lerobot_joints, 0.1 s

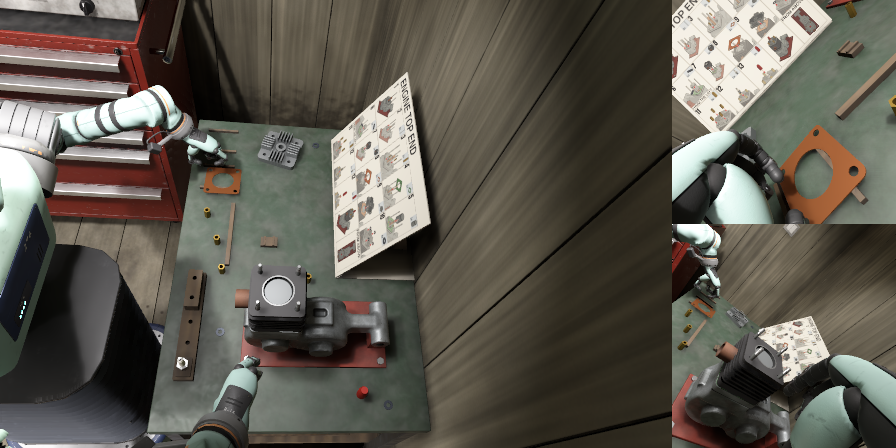R joints 59 43 6 111 135 -130 37, 475 -183 1081, 8 19 -98, 37 91 21, 49, tips 12 -3 105, 13 82 105, 6 37 62. L joints -14 35 32 136 79 -97 35, 335 411 824, 2 -4 -100, -100 -1 -2, 17, tips 13 -19 90, 14 -60 91, 5 -37 63. Torso joints 188. Base. Camera 512 -331 1797, 12 51 -85, 99 -2 13
{"right_j1.pos": 59.4, "right_j2.pos": 42.8, "right_j3.pos": 6.4, "right_j4.pos": 111.1, "right_j5.pos": 135.4, "right_j6.pos": -130.2, "right_j7.pos": 36.8, "right_grip.pos": 61, "right_thumb_x.pos": 12.4, "right_thumb_y.pos": -2.9, "right_thumb_z.pos": 104.7, "right_index_x.pos": 12.7, "right_index_y.pos": 81.5, "right_index_z.pos": 105.3, "right_middle_x.pos": 5.5, "right_middle_y.pos": 36.6, "right_middle_z.pos": 62.2, "left_j1.pos": -14.4, "left_j2.pos": 35.2, "left_j3.pos": 32.3, "left_j4.pos": 136.2, "left_j5.pos": 79.1, "left_j6.pos": -96.5, "left_j7.pos": 34.8, "left_grip.pos": 21, "left_thumb_x.pos": 13.4, "left_thumb_y.pos": -18.5, "left_thumb_z.pos": 90.3, "left_index_x.pos": 14.0, "left_index_y.pos": -59.8, "left_index_z.pos": 91.1, "left_middle_x.pos": 5.4, "left_middle_y.pos": -36.8, "left_middle_z.pos": 62.6, "t1.pos": 188.4, "forward.pos": 0.0, "left.pos": 0.0, "turn_left.pos": 0.0}

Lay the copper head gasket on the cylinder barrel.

{"right_j1.pos": 59.5, "right_j2.pos": 42.9, "right_j3.pos": 6.4, "right_j4.pos": 111.1, "right_j5.pos": 135.4, "right_j6.pos": -130.2, "right_j7.pos": 36.9, "right_grip.pos": 61, "right_thumb_x.pos": 12.6, "right_thumb_y.pos": -2.7, "right_thumb_z.pos": 104.8, "right_index_x.pos": 12.7, "right_index_y.pos": 81.7, "right_index_z.pos": 105.3, "right_middle_x.pos": 5.5, "right_middle_y.pos": 36.4, "right_middle_z.pos": 62.7, "left_j1.pos": -14.6, "left_j2.pos": 31.3, "left_j3.pos": 30.1, "left_j4.pos": 134.2, "left_j5.pos": 78.1, "left_j6.pos": -93.3, "left_j7.pos": 31.1, "left_grip.pos": 22, "left_thumb_x.pos": 13.5, "left_thumb_y.pos": -18.5, "left_thumb_z.pos": 90.4, "left_index_x.pos": 14.1, "left_index_y.pos": -60.2, "left_index_z.pos": 91.0, "left_middle_x.pos": 4.6, "left_middle_y.pos": -36.8, "left_middle_z.pos": 62.2, "t1.pos": 188.0, "forward.pos": 0.0, "left.pos": 0.1, "turn_left.pos": 0.0}
